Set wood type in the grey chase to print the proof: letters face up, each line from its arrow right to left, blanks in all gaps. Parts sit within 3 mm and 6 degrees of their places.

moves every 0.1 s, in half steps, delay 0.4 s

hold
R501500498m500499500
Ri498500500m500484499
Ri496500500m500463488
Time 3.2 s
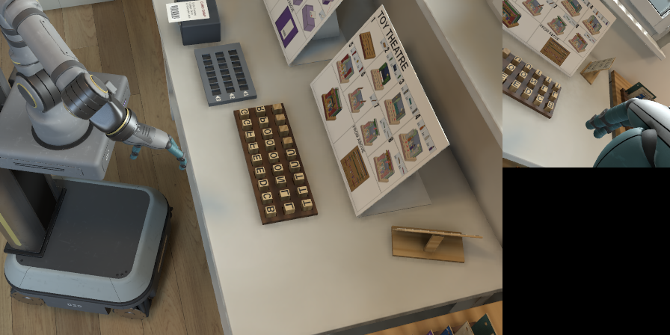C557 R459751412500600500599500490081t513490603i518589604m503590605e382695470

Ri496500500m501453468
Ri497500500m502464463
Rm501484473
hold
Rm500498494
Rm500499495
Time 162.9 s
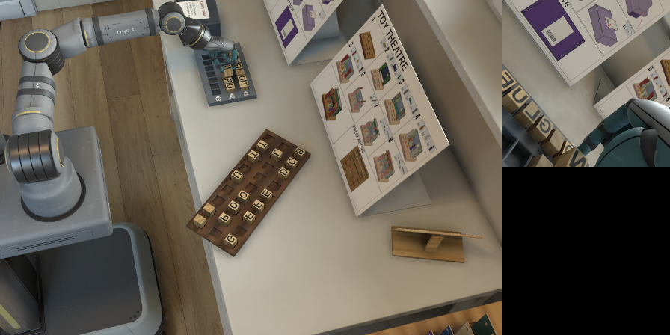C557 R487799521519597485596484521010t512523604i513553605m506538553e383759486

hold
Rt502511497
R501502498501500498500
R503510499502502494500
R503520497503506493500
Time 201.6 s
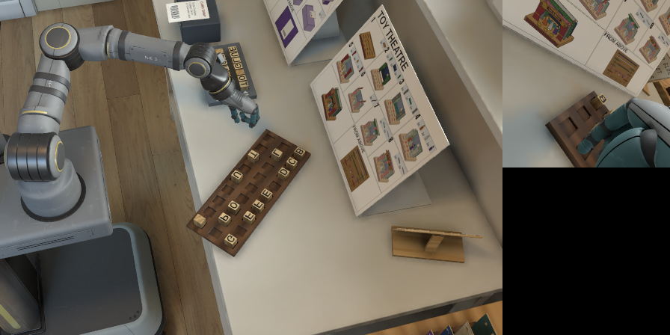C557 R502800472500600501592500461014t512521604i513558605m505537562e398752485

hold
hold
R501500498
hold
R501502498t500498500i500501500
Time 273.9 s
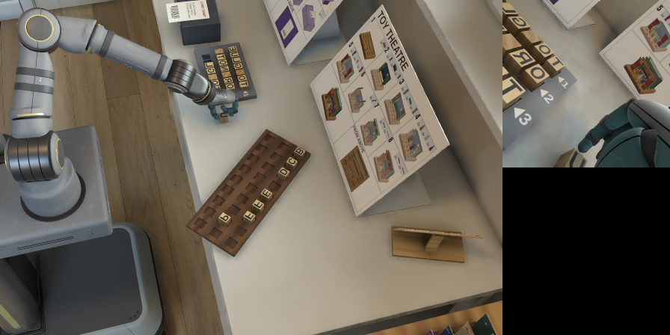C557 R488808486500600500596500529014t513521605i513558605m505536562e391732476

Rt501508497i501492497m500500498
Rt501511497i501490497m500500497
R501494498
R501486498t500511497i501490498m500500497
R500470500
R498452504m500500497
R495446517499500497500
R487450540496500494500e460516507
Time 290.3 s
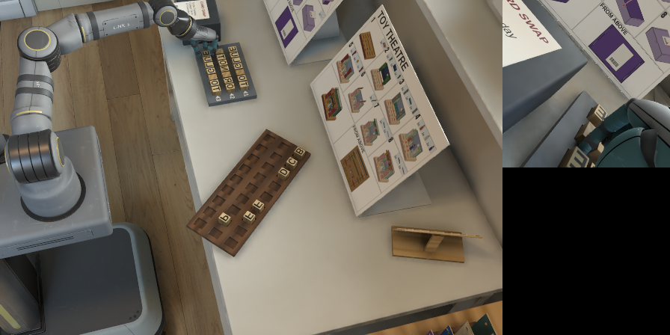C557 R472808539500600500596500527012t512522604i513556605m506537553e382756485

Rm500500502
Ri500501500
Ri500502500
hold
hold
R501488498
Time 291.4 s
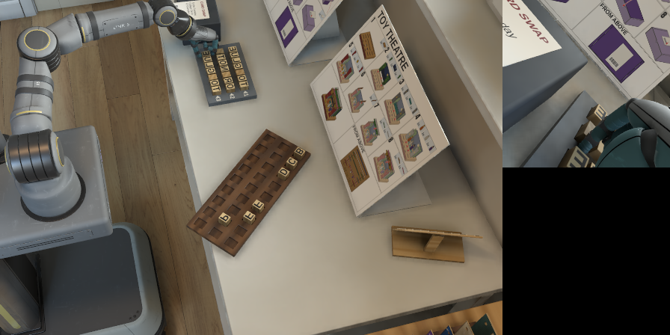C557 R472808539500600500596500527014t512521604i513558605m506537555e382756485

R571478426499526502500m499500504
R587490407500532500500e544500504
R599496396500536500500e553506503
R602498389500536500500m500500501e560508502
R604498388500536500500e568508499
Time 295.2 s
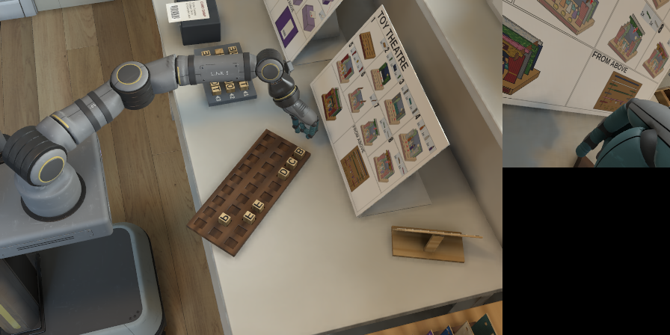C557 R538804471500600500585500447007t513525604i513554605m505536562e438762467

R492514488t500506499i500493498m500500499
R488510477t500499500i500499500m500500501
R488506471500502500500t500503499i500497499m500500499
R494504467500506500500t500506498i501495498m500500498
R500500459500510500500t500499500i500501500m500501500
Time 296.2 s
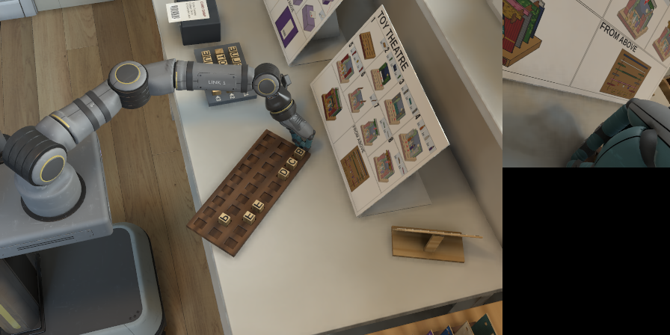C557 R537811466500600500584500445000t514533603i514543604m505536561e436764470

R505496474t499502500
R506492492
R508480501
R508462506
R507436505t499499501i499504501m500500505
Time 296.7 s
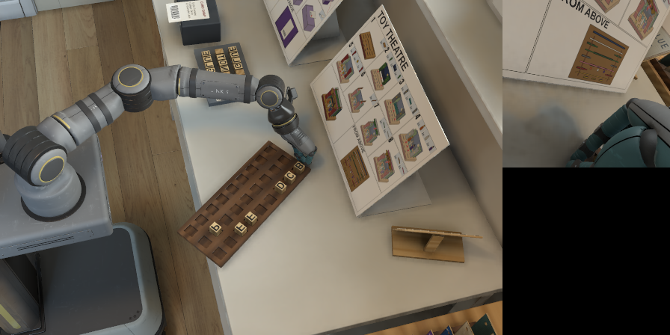C557 R538811455500600500577500436000t514532604i514543604m505537558e438765468

R503418503
R500430500t499499500
Ri500501500m500500502
hold
hold
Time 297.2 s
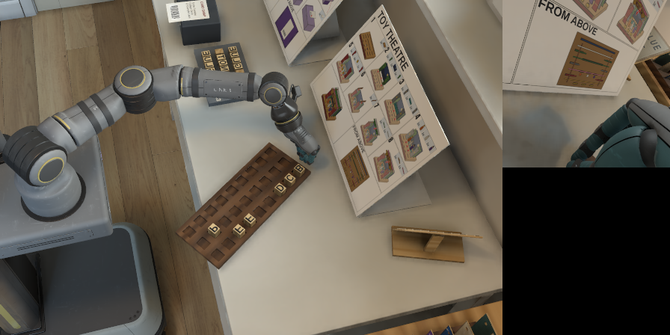C557 R539807454500600500576500434000t513533604i514544605m505537558e439763466

hold
hold
R495498502500490500500
R489498506500480500500
R481498509500468500500
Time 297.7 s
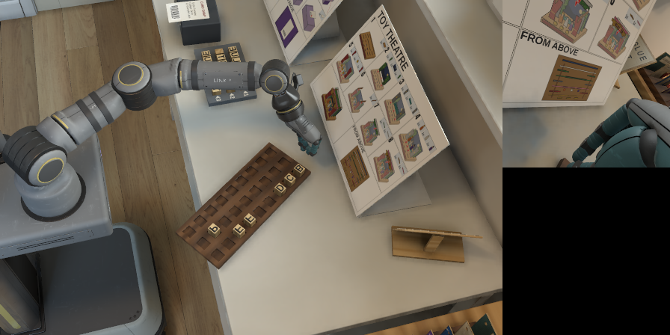C557 R539798454500600500576500434000t513532604i514547605m505537562e440759465

R477498514500460500500e456482536
R472498514500454500500
R472498514500452500500
R470498513500452500500
R470498513500452500500
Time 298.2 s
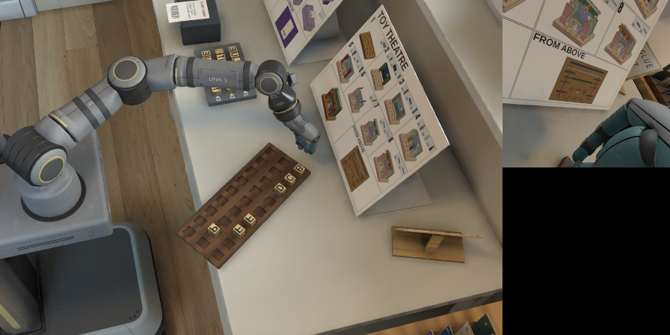C557 R537798455500600500582500443000t513532604i514547605m505537562e437758467

R470500515500452500500
R470500515500452500500
R471500516500450500500e473454497
R471498516500450500500
R471500516500450500500
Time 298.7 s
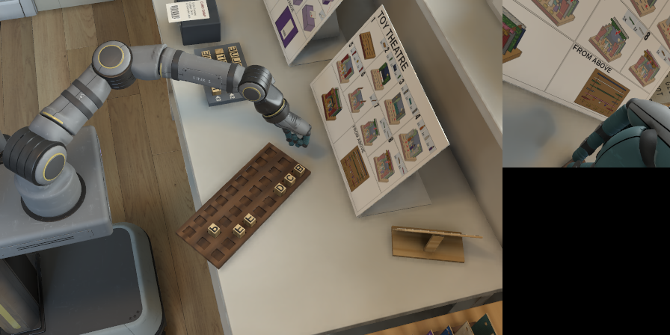C557 R532797458500600500595500469000t512532604i514547605m505537562e429751472

R470500515500450500500
R472500514500450500500
R472500514500452500500
R472502514500452500500e496468479
R471502516500452500500e497472481
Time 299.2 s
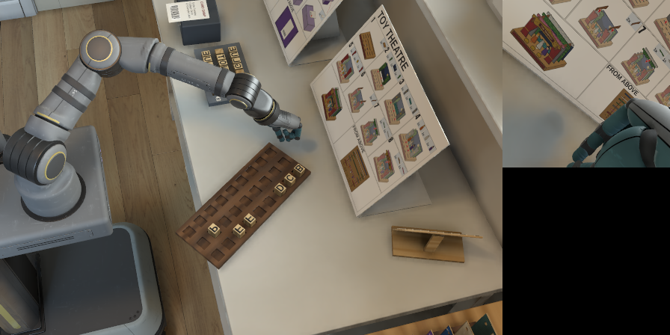C557 R526797462500600500600500505000t512532604i514547605m505537562e424742472

R472504514500450500500e500476480
R470504515500450500500
R472506514500450500500
R471506516500450500500
R472508514502452501500
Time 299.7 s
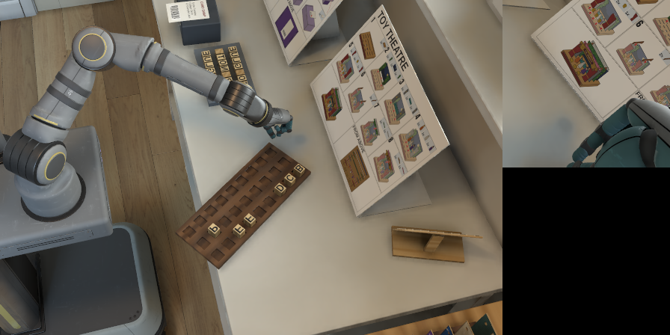C557 R520798465500600500593500537000t512532604i514547605m505537562e422734468

R473510512502452501500
R477510512500460500500
R483508508500468500500
R491506507500480500500
hold
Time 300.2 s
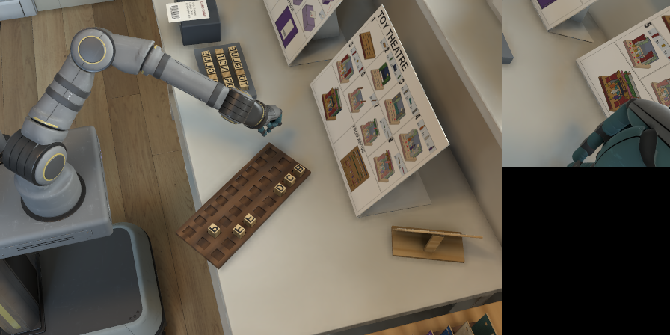C557 R515799468500600500575500566000t512532604i514547605m505537562e423730464

R498500499
hold
hold
hold
R501524498e508514508
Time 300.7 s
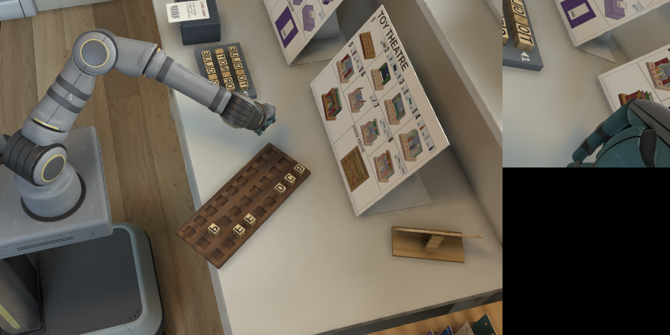C557 R512801470500600500563500578000t512532604i514547605m505537562e425729461

R501548498499500502500e515524511
R501560498e518526510
R502554496e517522507
R511538489e520520500
R520522483e524520495
R529512478500504500500
R534504477500508500500
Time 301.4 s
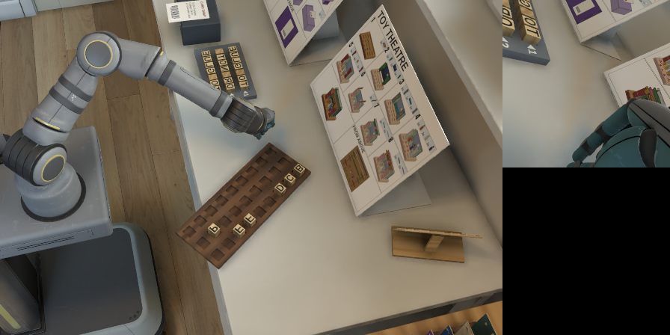C557 R512806470500600500562500578000t512532604i514547605m505537562e427732462

R545502471500518500500
R558500460501526498500
R569500451501532498500
R571500445501534498500
R571500441500536500500
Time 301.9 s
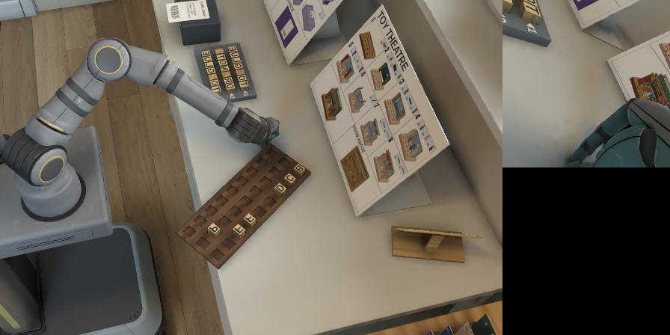C557 R515811467499600500563501578000t513532604i514547605m505537562e431735462

R567500439500536500500t498499500e537536479
R565500434500538500500e535538478
R563498433501538498500
R560498430501538498500t498499501
R557498428501538498500
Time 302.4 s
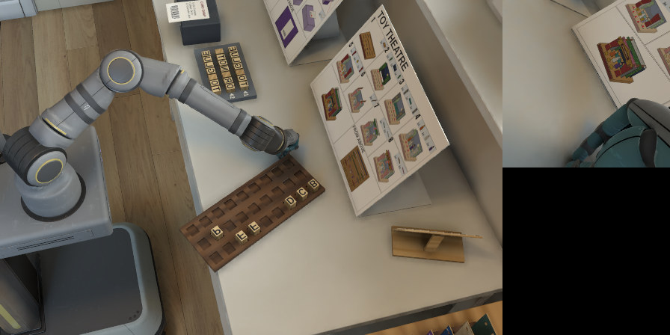C557 R527811459500600500576500565000t514532604i514547605m505537562e438740458

R552500424500538500500
R548500423500538500500
R545500419498538499500
R542500418498538499500
R536500415499538497500e526532465
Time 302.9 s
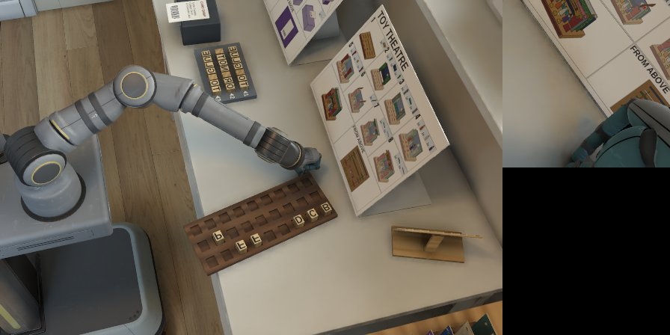C557 R540811446499600500591500541000t513532605i514547605m505537562e445747453

R532500414501538498500t499499499
R529500412501538498500
R523500414500536500500
R516500426500532500500t499500500
R510498446500524500500
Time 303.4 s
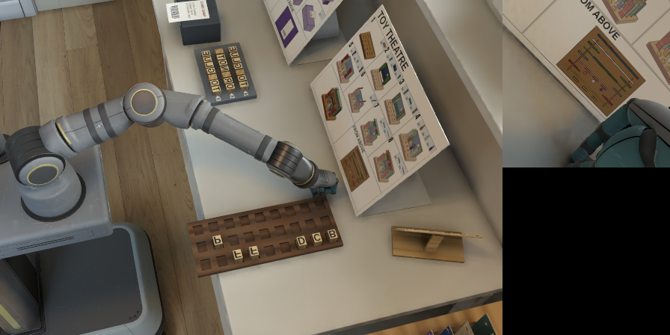C557 R549811430499600500599501517000t512531605i514547605m505537562e450753446

R506498470
R505492489
R503480503
R501462509
R501436507t501500500
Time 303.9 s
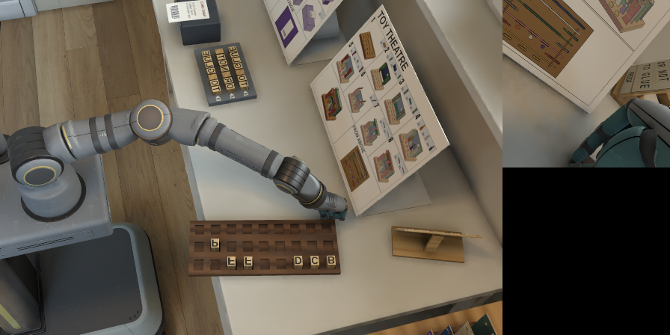C557 R554811415499600500600501494000t512531604i514547605m505537562e454757438

R500418504
R499430502
hold
hold
hold
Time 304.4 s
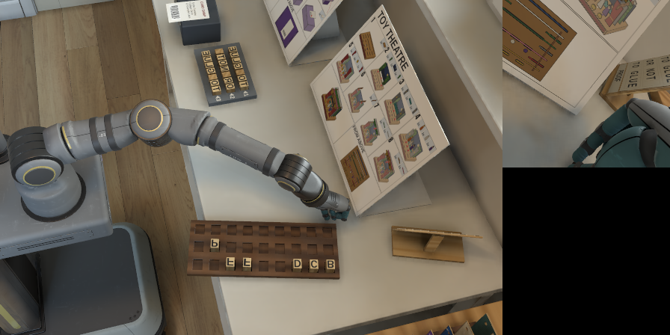C557 R554807415500600500600500491000t512531604i514547605m505537562e454756438

hold
hold
R478494486500506500500e491490527
R454490470502514501500
R425486453504520502500
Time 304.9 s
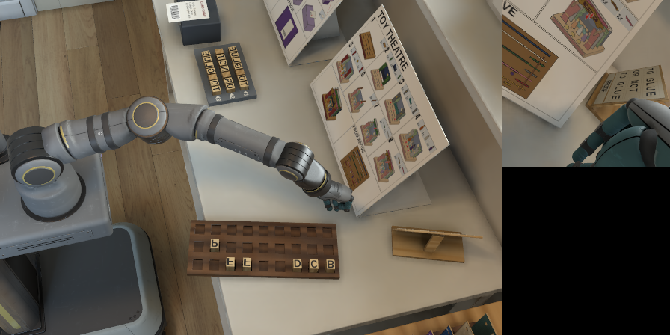C557 R554798415500600500600500491000t513531604i514547605m505537562e453753437

R403484441506526502500
R389486435507528503500e455442555
R382486430507530503500e454446546
R380488429509530504500e456450536
R380490429509530504500e460454527
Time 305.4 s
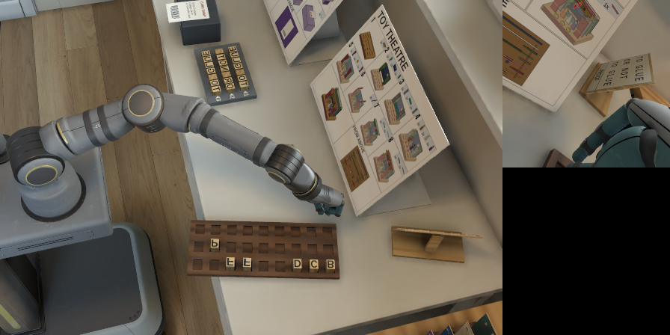C557 R547796410500600501599501484000t513531604i514547605m505537562e450749442

R380492429507530505500
R380494429507530505500
R381498428507530505500
R381502428507530505500e475470502
R383510428507530505500e481476498
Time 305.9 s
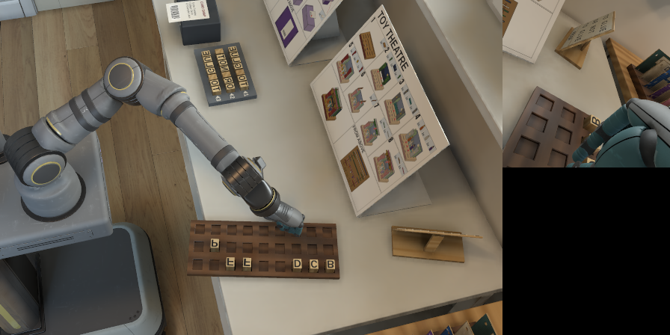C557 R525794397499600507594503465000t513531604i514547605m505537562e442738450

R382514430507530503500e487480495
R384522431509530504500
R389530433507530503500
R406532445507526505500
R429530457505520504500
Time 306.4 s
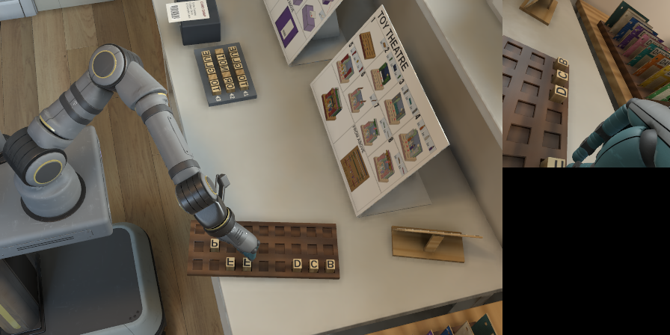C557 R502794383499599512584507447000t513531604i514547605m505537562e436731452

R457520473
R478512486
hold
R496502498500502500500
R500500500
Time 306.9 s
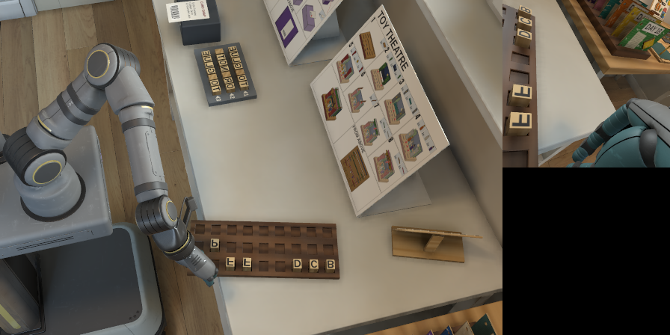C557 R483800372499599517574512434000t513531604i514547605m505537562e435727449

hold
R500502500
R498524499e508510497
R494548498e514512493
R494556498e517514490
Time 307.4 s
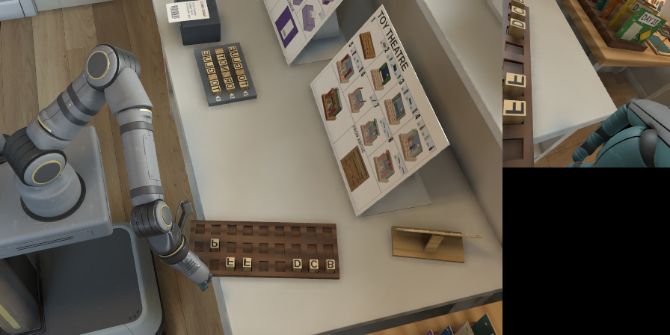C557 R481801371499599517573512432000t513531604i514547605m505537562e435727448

R496552500
R497536512
R498524525
R497512533500504500500
R491506537500510500500
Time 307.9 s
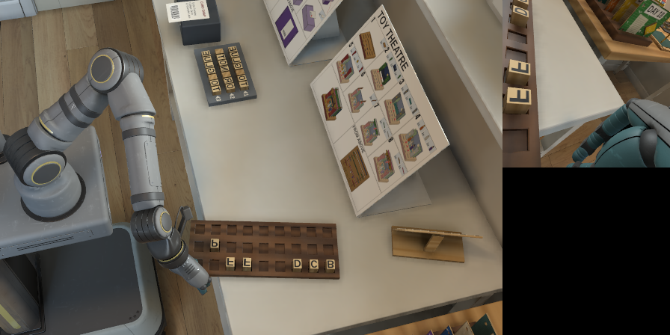C557 R480807370499599517573512432000t513531604i514547605m505537562e436729447

R483502549500520500500
R479502565500528500500
R476500577500532500500e439518587
R478500582500534500500
R482500584500534500500t501497501
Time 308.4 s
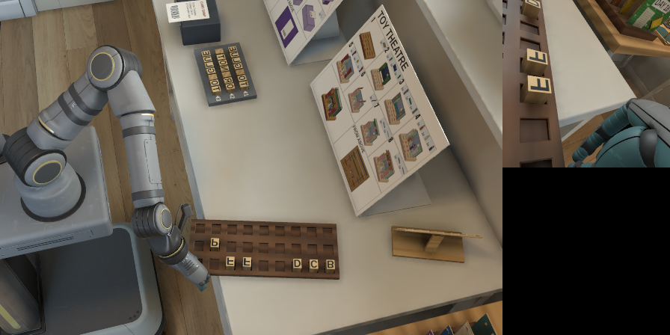C557 R479811375500599517570512430000t512533604i514547605m505537562e436729450

R485500585500534500500
R490500585500534500500t501497501
R494500585500534500500
R499500584500534500500e430572568
R501500585500532500500e432574558
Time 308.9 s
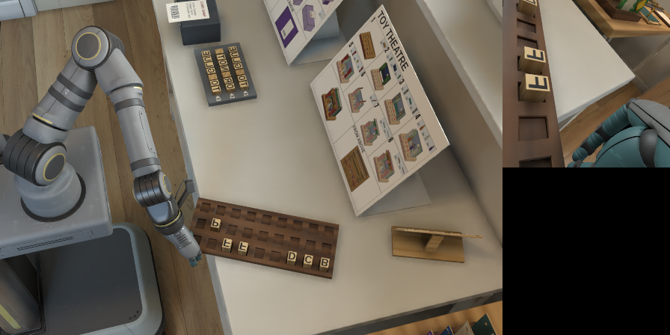C557 R475811389503599517556512418000t512533604i514547605m505537562e424732465

R505500585500532500500
R509500586500532500500
R514500584500532500500
R519500584500532500500
R521500583500530500500
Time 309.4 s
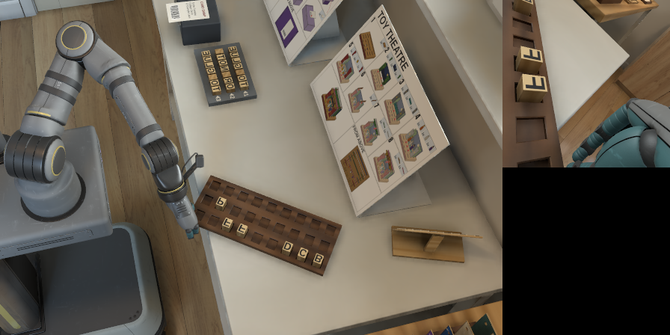C557 R474811405507599516536512408000t513532604i514547605m505537562e410744480

R524500582500530500500
R528500582502528501500
R531500581502528501500e505530504
R534500579502528501500e514530502
R537500577500528500500
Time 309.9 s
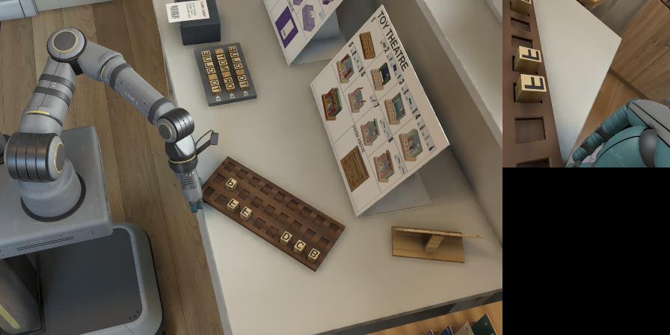C557 R477811422510599513516512402000t513531605i514547605m505537562e401756485

R540500576500528500500
R545500573500528500500
R547500572500528500500
R548500571500528500500
R551500569501528498500
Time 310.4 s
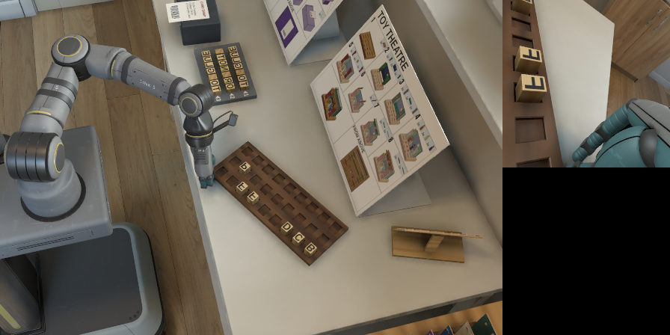C557 R483811439512599511495512401000t513531605i514547605m505537562e401762486

R551500565503526499500
R545500552503522499500t501499500
R536500539502518501500
R519496521
R503492508t501499501
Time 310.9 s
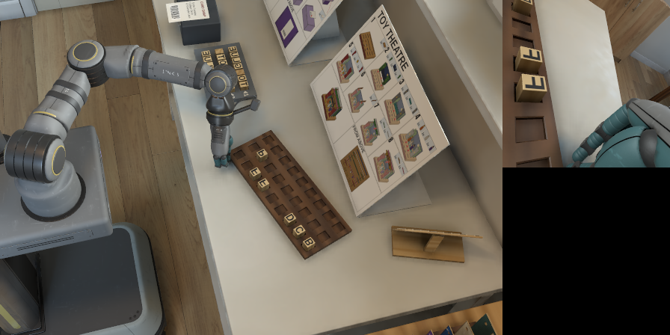C557 R491811452514599508478511403000t513531605i514547605m505537562e410764484

R494480498e495500502
R492464494
R495436496t499501499
R496418498t499501499
R499430497
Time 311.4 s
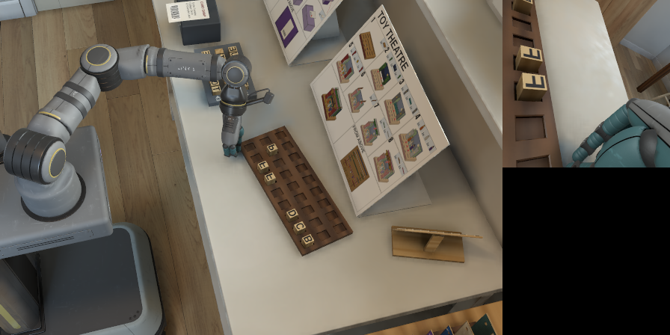C557 R497811460515599507467512406000t513531605i514547605m505537562e418764481

hold
hold
R501494498
hold
hold
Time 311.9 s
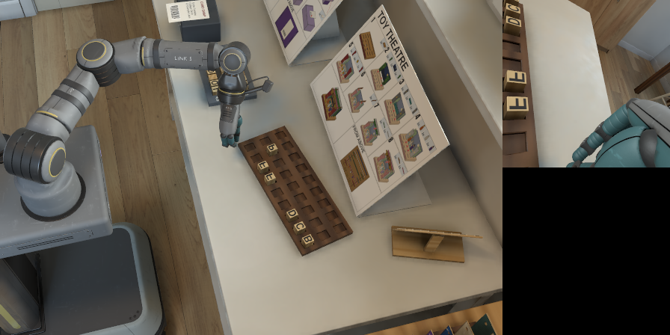C557 R496799459515599507467512406000t513532604i514547605m505537562e417760481

R512496481500490500500
R527492462500480500500
R542488437502468501500
R553488421502458501500e524488484
R559486412502454501500e533486479
R562486407502450501500e537482474
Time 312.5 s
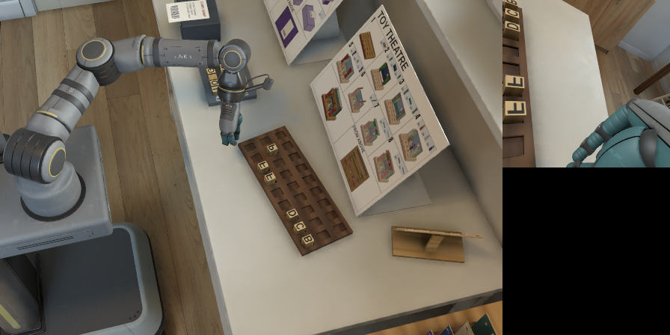C557 R496798459515599508468512406000t513532604i514547605m505537562e417758481

R563488407502450501500e541478470
R563488407502450501500e544474464
R563490407502450501500e546472459
R564492406502450501500e548472453
R562494405502450501500e551472446
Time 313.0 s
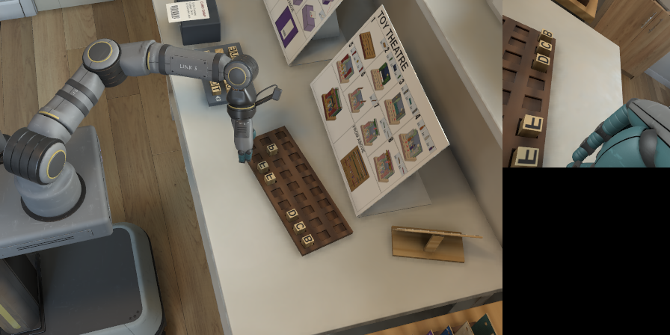C557 R506795445511599512494513401000t513532604i514547605m505537562e423756478

R564496406503450499500e554474438
R564498406503450499500
R564500406503450499500
R564502406503450499500
R563506407503450499500
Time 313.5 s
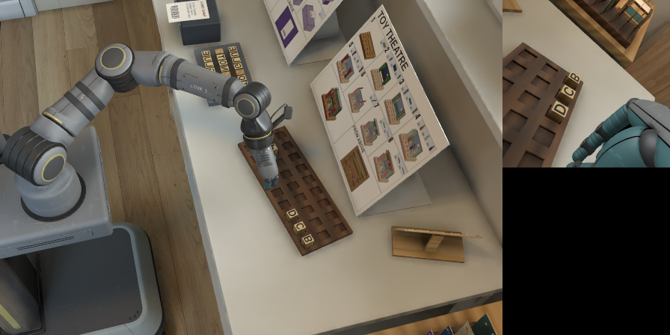C557 R518794427505598517527515405000t513532604i514547605m505537562e432750469

R563510407503450499500
R563516409502450501500
R563522409502450501500
R558528414502452501500
R548528427503458499500
